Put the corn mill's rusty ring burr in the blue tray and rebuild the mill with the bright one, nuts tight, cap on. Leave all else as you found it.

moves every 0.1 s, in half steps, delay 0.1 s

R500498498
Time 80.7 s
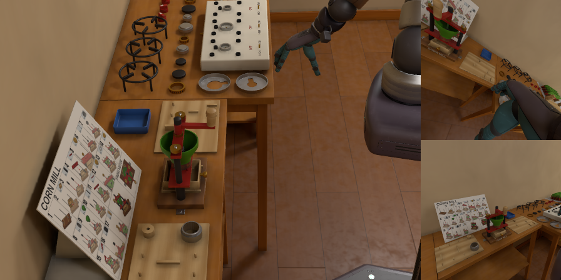C539 R551762656500600500404500528096t515488623i521606624m504606625r487607622l472604602e629641634

R499498496
R492496491498498502500
R482494479495494503500
R466490462491490506500
R450486443485484507500
R436482423479480508500e485512515
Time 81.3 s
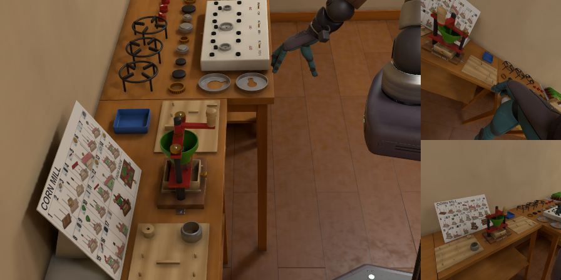C539 R548761653498600497403499525096t515488623i521606624m504606625r487607622l472604602e629641635

R428478404475476507500e481516518
R427474388473472505500e480520520
R430470375469468500500e474520522
R438466363469464496500e470522524
R448466360469464490500e466524525
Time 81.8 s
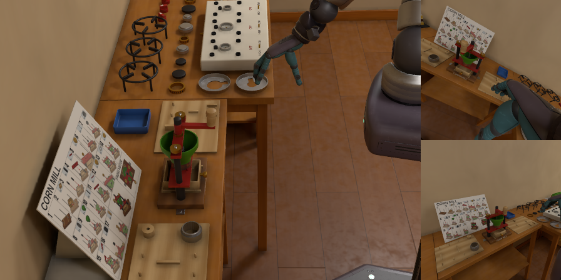C539 R533756630498597477400499506096t515488623i521606624m504606625r487607622l472604602e623644639

R460466359474464483500e463528528
R471468365479466478500e458530527
R481470375488468472500e456532527
R486472391498474470500e452532526
R488474409508480470500e450534524
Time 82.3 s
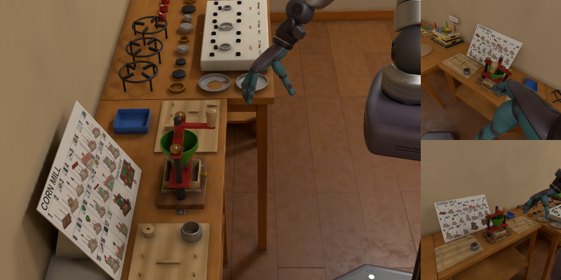C539 R527751606516593466402511484096t515488623i521606624m504606625r487607622l472604602e617648643

R486474427517490472500e447532521
R479474447524498477500e447534519
R468470463531506484500e446532517
R458466476535514493500e446532515
R448460484537522503500e447530513
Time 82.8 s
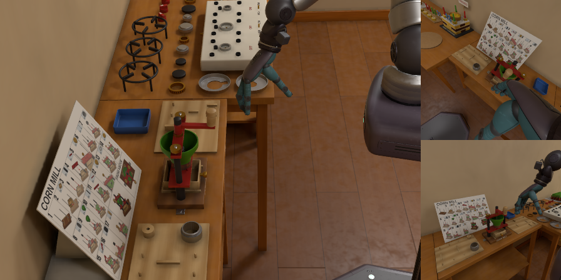C539 R523745594534592481406531483096t515488623i521606624m504606625r487607622l472604602e605656647

R439454490535528511500e449528510
R433448493531532520500e453528507
R430442496527534525500e454526507
R432438497522536530500e458524504
R436438498516534531500e464520503
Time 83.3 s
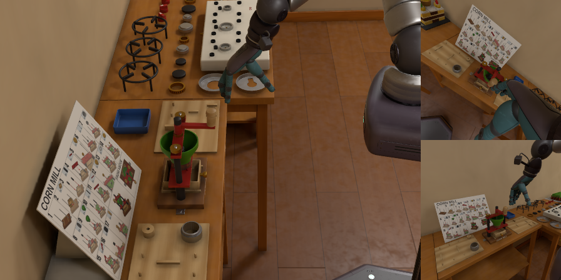C539 R510736594521598496403521508096t515488623i521606624m504606625r487607622l472604602e596661649

R444440497512532530500e468518502
R453446497510526529500e474514501
R462454495507522523500e476512501
R473466497504516518500e484508499
R485478497500510512500e490506500
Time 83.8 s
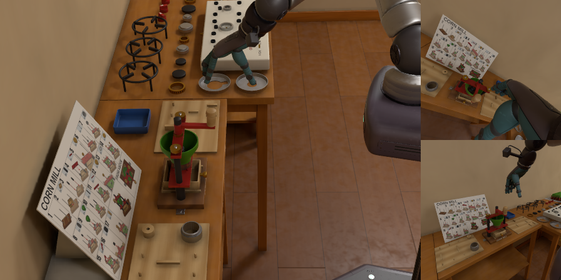C539 R500726594504600500403504525096t515488623i521606624m504606625r487607622l472604602e591663649

hold
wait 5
R504498499
hold
hold
R504498497
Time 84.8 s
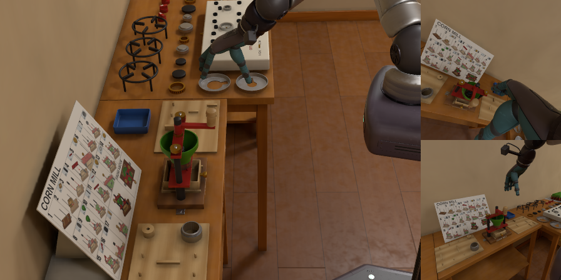C539 R499724594500600500404500528096t515488623i521606624m504606625r487607622l472604602e591664649

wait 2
B501498503
B507489515
B515475532
B523462549
B528455558
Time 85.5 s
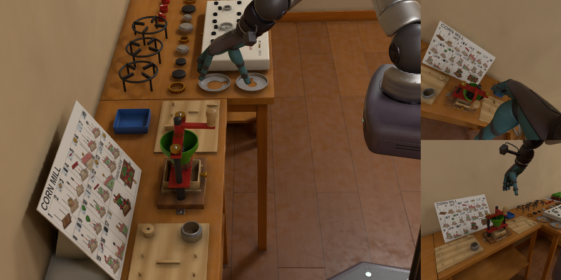C539 R497724592500600500403500524096t515488623i521606624m504606625r487607622l472604602e586664653

B530454560
B527459555
B520469542
R504498494502500500500 B510482524
hold
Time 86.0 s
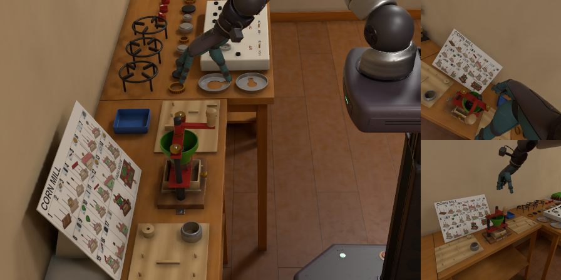C539 R485725593500600499400500505096t515488623i521606624m504606625r487607622l472604602e561664668

hold
hold
hold
hold
hold
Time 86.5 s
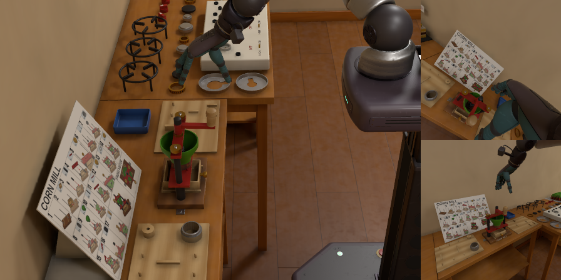C539 R485724592500600500400500503096t515488623i521606624m504606625r487607622l472604602e559664669

hold
hold
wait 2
R502498500e502506498
Re502510498
Re504514498
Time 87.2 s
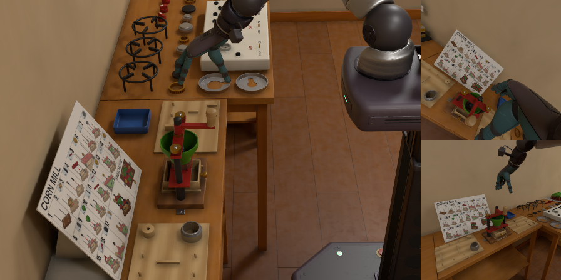C539 R485724592500600500400500503096t515488623i521606624m504606625r487607622l472604602e559664669

Re506516498
Re506520496
Re508524496
Re508528496
R502496498e508530494
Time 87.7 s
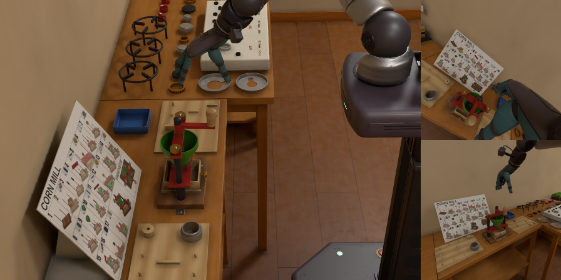C539 R485724592500600500400500503096t515488623i521606624m504606625r487607622l472604602e561668668

Re508532494
Re508536494
R502498500e508538494
Re508538492
Re508540492
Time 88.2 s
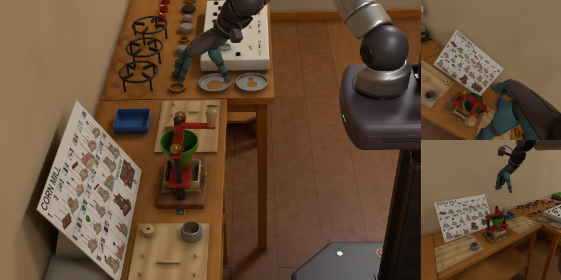C539 R485724592500600500400500503096t515488623i521606624m504606625r487607622l472604602e562674667

Re506542492
Re506542492
Re505542490
Re505542490
Re505542490
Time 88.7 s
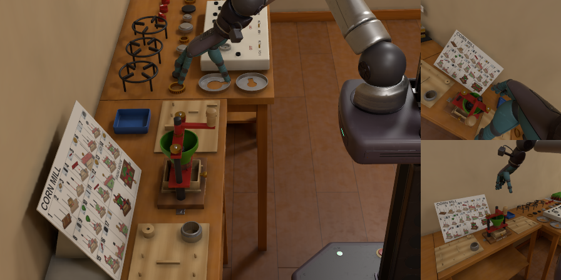C539 R485724592500600500400500503096t515488623i521606624m504606625r487607622l472604602e564683666

Re503542490
Re503540490
Re501540488
Re501536488
Re501534490
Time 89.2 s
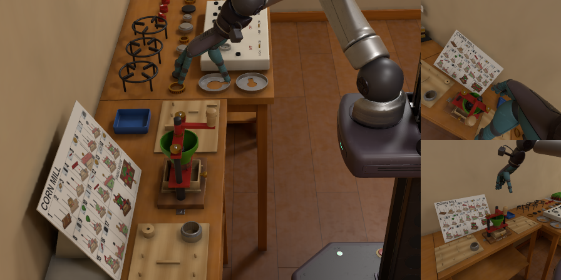C539 R485724592500600500400500503096t515488623i521606624m504606625r487607622l472604602e564691664

R502500500e500528492
Re500524492
Re500520494
hold
Re500512496
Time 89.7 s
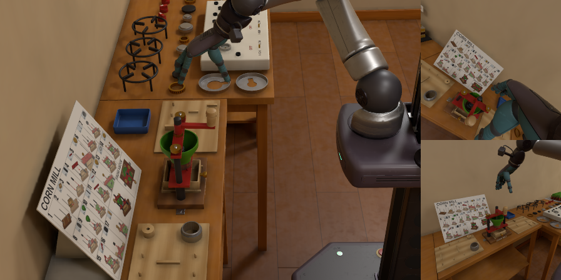C539 R485724592500600500400500503096t515488623i521606624m504606625r487607622l472604602e564695662

hold
hold
hold
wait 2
E496491
E487473
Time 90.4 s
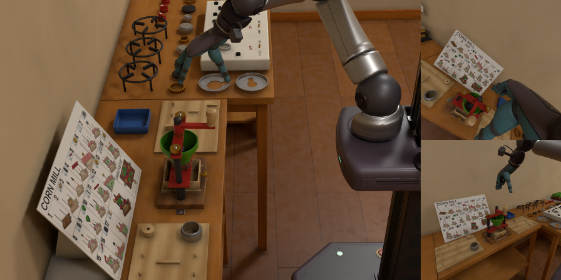C539 R485724592500600500400500503096t515488623i521606624m504606625r487607622l472604602e565696662

E479455
E478453
hold
hold
hold
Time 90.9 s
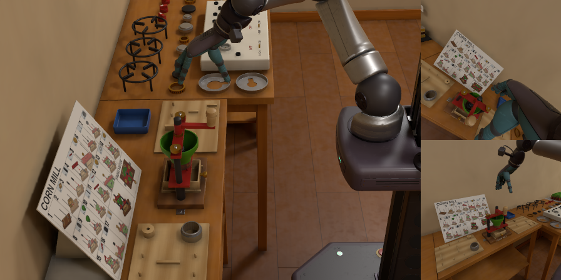C539 R485724592500600500400500503096t515488623i521606624m504606625r487607622l472604602e565696662

hold
hold
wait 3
Ri498500500m500487500r500495501
Ri496500500m500461491r500472499l501485506
Ri495500500m501444468r501440477l505454502
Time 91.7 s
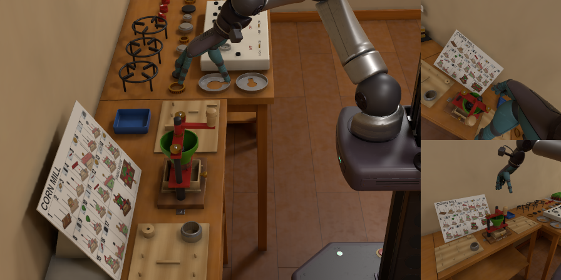C539 R485724592500600500400500503096t515488623i520606624m504598625r487603622l472604603e565696662

Rm502454454r502442452l507437477
Ri498500500m502478461r505468448l506454454
Rl504483460
Rm500499493r500500489l501499481
Rm500500498l500501494
